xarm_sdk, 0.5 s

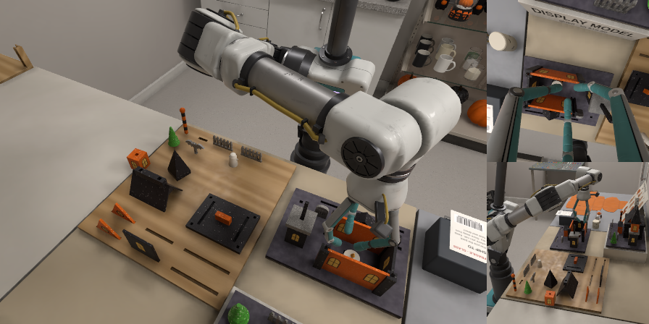R 528 181 151, 0 3 -100, -29 -96 -2, 26, tips 0 -19 200, 17 10 200, -17 9 200. Base. Camera 857 118 651, -61 -30 -74, -46 89 1
arm.set_servo_cartesian([528.2, 180.7, 151.4, -178.6, 0.7, -17.1])
arm.set_gripper_position(127)
arm.move_thumb(0.0, -19.3, 199.6)
arm.move_index(16.9, 10.0, 199.7)
arm.move_middle(-16.9, 9.4, 199.8)
base.move(0.0, 0.0, 0.0)

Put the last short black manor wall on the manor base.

arm.set_servo_cartesian([579.6, 55.9, 153.7, -179.3, 0.6, -39.9])
arm.set_gripper_position(126)
arm.move_thumb(0.0, -18.9, 199.6)
arm.move_index(16.5, 9.7, 199.6)
arm.move_middle(-16.2, 9.3, 199.8)
base.move(0.0, 0.1, 0.0)
